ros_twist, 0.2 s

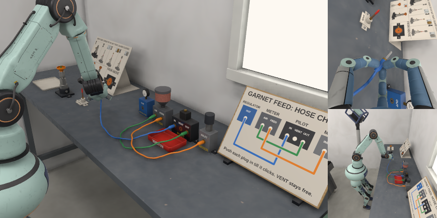R 450 312 965, 42 75 -51, 88 -21 42, 10, tips 0 -16 132, 9 4 131, -11 7 133. Base. Camera -89 -1036 1533, 51 75 -42, 83 -56 0

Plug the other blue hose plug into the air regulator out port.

twist: {linear: {x: 0.078, y: -0.110, z: 0.042}, angular: {x: 0.22, y: -0.15, z: -0.87}}
gripper: {position: 0.000}
thumb: {thumb_x: 0.000, thumb_y: 0.000, thumb_z: 0.000}
index: {index_x: 0.000, index_y: 0.000, index_z: 0.000}
middle: {middle_x: 0.002, middle_y: -0.003, middle_z: -0.005}
cmd_vel: {linear: {x: 0.000, y: 0.000}, angular: {z: 0.00}}
